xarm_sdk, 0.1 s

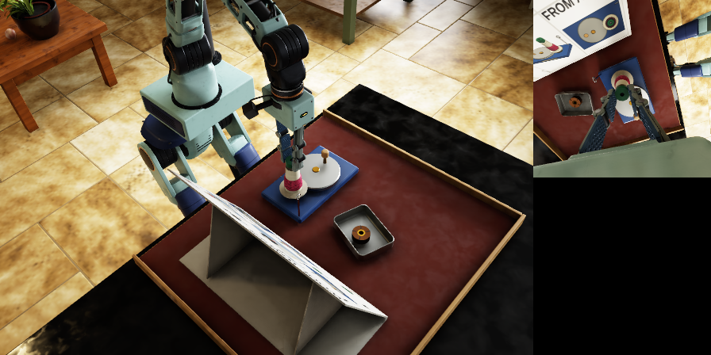R 497 -83 1076, 1 0 -100, -99 12 -1, 27. Base. Camera 1051 -626 1853, -52 44 -73, 70 71 -8
arm.set_servo_cartesian([497.2, -83.4, 1075.5, -179.6, 0.1, -96.8])
arm.set_gripper_position(166)
base.move(0.0, 0.0, 0.0)

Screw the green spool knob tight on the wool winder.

arm.set_servo_cartesian([497.9, -84.2, 1075.6, -179.6, 0.1, -121.3])
arm.set_gripper_position(130)
